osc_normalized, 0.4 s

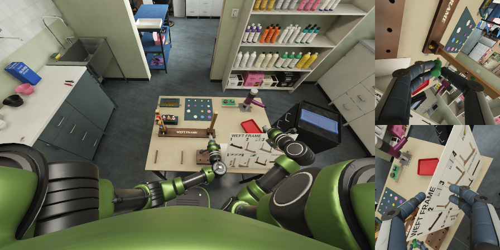R 418 -440 321, 42 -27 -86, -83 -49 -25, 45, tips 0 -32 145, 12 31 147, -12 30 147. L 449 -151 183, 74 -10 -67, 66 34 67, 10, tips 0 13 143, 12 -14 146, -12 -14 145. Base. Camera 100 1 955, 51 2 -86, 4 -100 0

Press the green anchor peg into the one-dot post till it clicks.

[0.000, 0.000, 0.000, 0.000, 0.000, 0.000, 0.28, 0.000, 0.000, 0.000, 0.000, 0.000, 0.000, 0.000, 0.000, 0.000, 0.158, -0.038, 0.105, 0.167, -0.410, -0.151, 1.00, 0.000, 0.000, 0.000, 0.000, 0.000, 0.000, 0.000, 0.000, 0.000, 0.000, 0.000, 0.000]
